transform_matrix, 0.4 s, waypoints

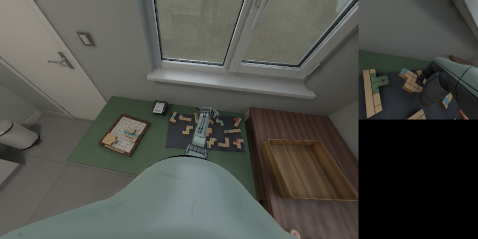R 742 -178 69, 0 0 -100, 74 -67 0, 11, tips 20 35 148, 22 76 150, 8 54 77, -13 51 68. Base. Camera 102 9 941, 57 7 -82, 13 -99 0
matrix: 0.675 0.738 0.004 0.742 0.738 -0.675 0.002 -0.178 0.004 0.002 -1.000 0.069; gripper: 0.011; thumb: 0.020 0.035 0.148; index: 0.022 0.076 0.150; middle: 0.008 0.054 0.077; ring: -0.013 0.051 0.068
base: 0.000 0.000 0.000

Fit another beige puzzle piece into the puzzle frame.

matrix: 0.447 0.895 0.004 0.721 0.895 -0.447 0.001 -0.098 0.003 0.003 -1.000 0.074; gripper: 0.000; thumb: 0.022 0.055 0.142; index: 0.025 0.056 0.143; middle: 0.008 0.053 0.077; ring: -0.013 0.051 0.067
